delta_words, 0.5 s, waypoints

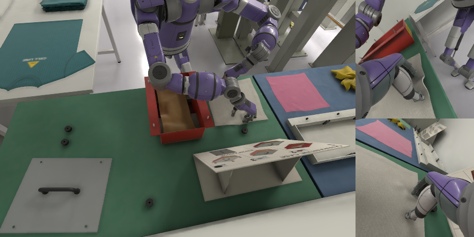R 339 714 473, 2 100 -1, 98 -3 -21, 51, tips 15 4 124, 21 66 126, 4 73 126, -13 56 122. L 301 714 695, -2 100 -1, 95 3 31, 49, tips 15 -4 124, 21 -64 126, 4 -70 125, -13 -56 122. Base. Camera 731, 2 84 54, 100 -2 0

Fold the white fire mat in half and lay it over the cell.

R left 2 down 4 tipaway 0 close 51t505555485i498468488m500481494r500502500 L right 1 down 3 away 1 tipaway 0 close 13t500488500i500504498m501505499r500498500 B500500500
